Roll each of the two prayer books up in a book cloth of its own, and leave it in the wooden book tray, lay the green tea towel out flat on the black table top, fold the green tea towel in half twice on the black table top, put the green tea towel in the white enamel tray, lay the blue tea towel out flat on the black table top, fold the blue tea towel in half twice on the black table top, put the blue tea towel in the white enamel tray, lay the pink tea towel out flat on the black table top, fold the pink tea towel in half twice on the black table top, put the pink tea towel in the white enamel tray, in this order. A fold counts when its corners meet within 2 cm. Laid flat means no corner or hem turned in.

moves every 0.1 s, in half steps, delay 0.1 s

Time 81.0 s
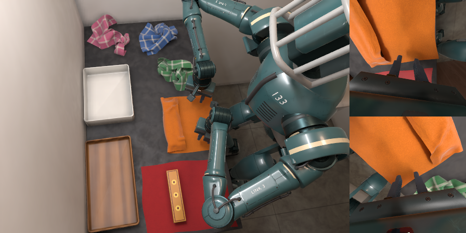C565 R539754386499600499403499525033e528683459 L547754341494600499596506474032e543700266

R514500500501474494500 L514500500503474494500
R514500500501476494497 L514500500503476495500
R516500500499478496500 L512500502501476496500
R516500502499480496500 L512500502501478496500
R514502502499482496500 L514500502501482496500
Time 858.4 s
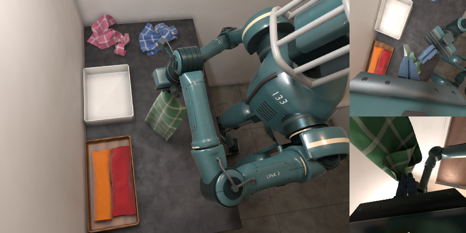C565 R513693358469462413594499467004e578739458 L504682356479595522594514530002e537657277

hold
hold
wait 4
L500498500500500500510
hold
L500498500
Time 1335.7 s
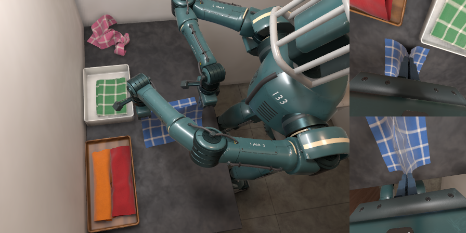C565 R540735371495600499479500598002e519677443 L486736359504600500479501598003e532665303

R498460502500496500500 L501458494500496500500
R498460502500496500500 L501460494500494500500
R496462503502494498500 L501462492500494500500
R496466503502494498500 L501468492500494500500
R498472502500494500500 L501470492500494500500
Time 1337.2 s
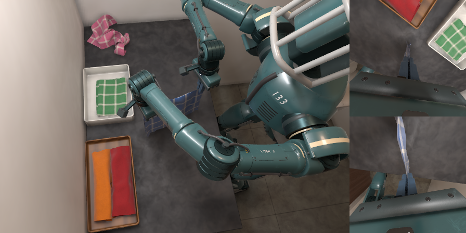C565 R537718380498600494445503583002e526671455 L491720348506600498444505583003e535653292

R491496521497470496500 L523496477495472497500
R489498522495470497500 L523498477495472497500
R489498520495472497500 L525498478495472497500e511480480
R489498520495472497500 L528498480497472496500
R488498518497472496500 L528498482497472496500
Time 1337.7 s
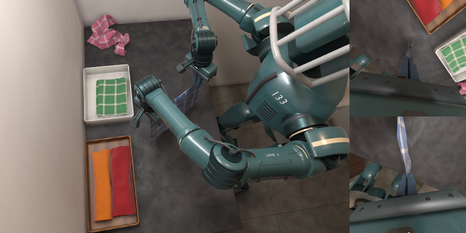C565 R534718385503600491426508567002e532673464 L498719343509600497426509567003e538648286

R488500516497474496500 L528498484497474494500
R490500514497476496500 L528500486497476494500
R494500513497476496500 L531500488497476494500
R497500510497476494500e510498511 L537500489497476494500
R498500512497476494500 L541500488495476495500
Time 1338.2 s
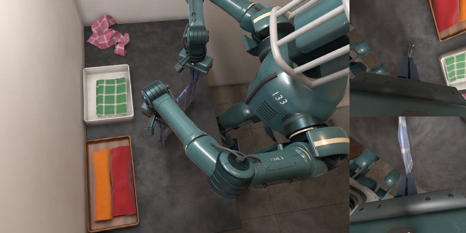C565 R532717388509599490413513547002e535674467 L506719339514599497413514547003e540645281

R500500512497476494500 L545500490497476494500
R504500512497476492500 L547500491497474492500
R505500509497474492500 L550500493497474492500
R505500509497474492500 L552500495497476492500
R505500509497476492500 L552500497499476492500
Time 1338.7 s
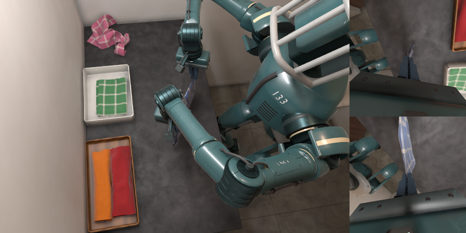C565 R533717392519598491405521523002e537675469 L521719337522598498405521522003e543641276

R505500507499478492500 L552500497499476492500
R507500505499478494500 L552500497499478492500
R509500505499478494500 L548500499499480492500
R508500503499480494500 L547500502501480492500
R506500503499482494500 L542500500501482494500
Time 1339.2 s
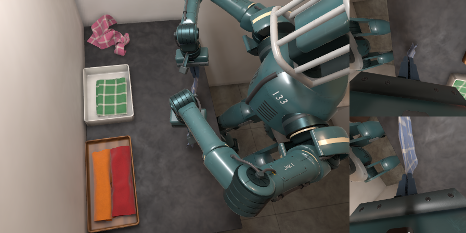C565 R535718393526596494404527503002e536676469 L534719337528596503404528503003e547639271

R506500503499484494500 L538500501499484494500
R506500501501486494500 L533500502499486494500
R504500499501488496500 L525500503501488496500
R502500500500492498500 L518500502502492498500
R502500502500496498500 L510500501500496498500
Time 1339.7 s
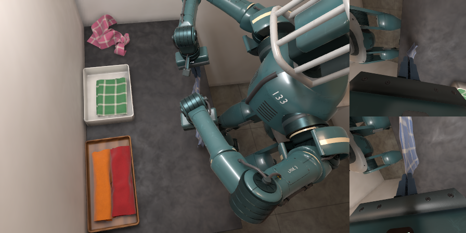C565 R536717393530595497405530493002e534677467 L541719337531595506405531493003e549637269

L504500499
hold
hold
hold
hold
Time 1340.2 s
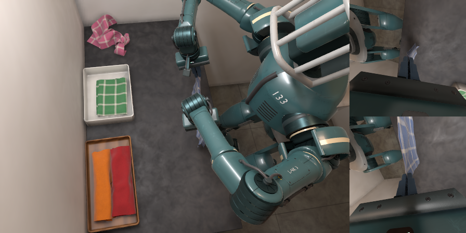C565 R536718394531595498405531493002e534677467 L542719337531595506406532492003e549637269

hold
hold
hold
hold
hold
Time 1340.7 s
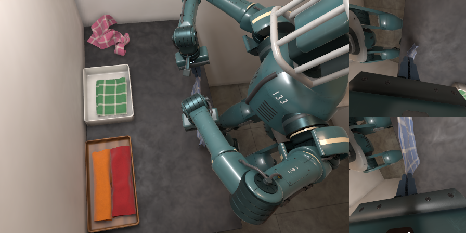C565 R536718394531595498405531493002e534677467 L542719337531595506406532492003e549637269

hold
R510498499500498498500 L510496503
R520496499499498494500 L523492503500498498500
R531496502499498492500 L533494504501498494500
R535498505501498490500 L541500504501496490500
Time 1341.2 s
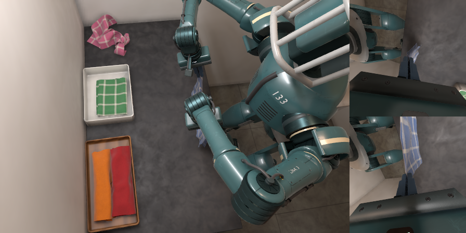C565 R540717394534594498406534492002e535677467 L546718337533594507406534492003e550637268

R539500507501496490500 L547502506500496488500
R543500506500496488500 L549502507502498488500
R545500506502496488500e505498505 L552500509502498488500e504496499
R545502508502496488500 L553500507502496488500e507488507
R545500508502496486500 L553502507502496486500e508482511
